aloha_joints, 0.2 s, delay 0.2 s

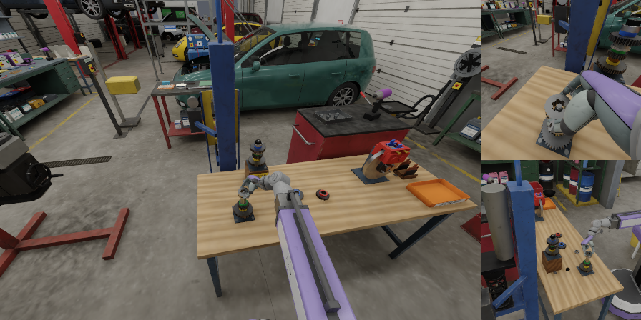R joints -10 87 42 40 -56 -10, 631 240 181, -18 53 -83, 95 30 -2, 28, tips 15 12 122, 15 78 123, 7 33 70, -8 28 65, -17 31 56. Torso joints 650. Camera 41 182 861, 77 10 -63, 12 -99 0
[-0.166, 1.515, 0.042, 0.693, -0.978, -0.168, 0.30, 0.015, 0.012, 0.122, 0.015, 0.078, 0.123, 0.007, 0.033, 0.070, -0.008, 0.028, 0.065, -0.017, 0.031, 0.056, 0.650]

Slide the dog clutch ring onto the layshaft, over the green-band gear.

[-0.167, 1.447, 0.045, 0.724, -0.925, -0.221, 0.14, 0.016, 0.033, 0.118, 0.017, 0.058, 0.120, 0.007, 0.033, 0.070, -0.008, 0.029, 0.063, -0.016, 0.031, 0.058, 0.650]
